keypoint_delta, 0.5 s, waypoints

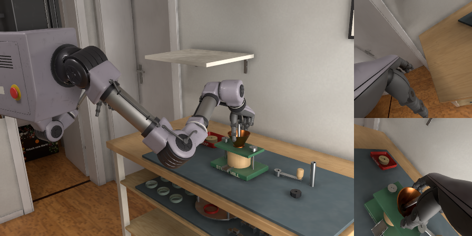R 213 481 1276, 0 100 0, 50 0 87, 78, tips 15 0 125, 25 94 126, 5 92 125, -12 43 56, -28 40 51. L -385 491 1715, 0 100 0, -57 0 -82, 96, tips 15 12 123, 26 -105 124, 5 -106 125, -16 -106 122, -40 -102 103. Base. Camera 641, -2 30 95, 100 5 0

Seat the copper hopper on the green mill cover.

R500500500497501494503501505t500496500i500504500m500504500r500499501l500500500 L500500500 B500500500
